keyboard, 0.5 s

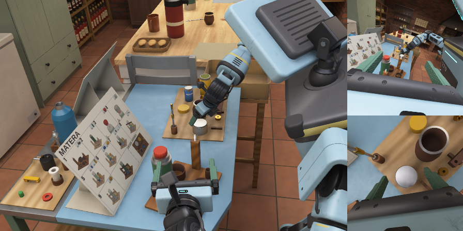R 51 827 1170, -34 87 36, 71 -1 70, 94. L -13 525 553, 5 7 100, 100 -5 -4, 110. Base. Camera 909, -4 57 82, 100 8 0

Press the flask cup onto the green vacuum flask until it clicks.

R> f41 w2
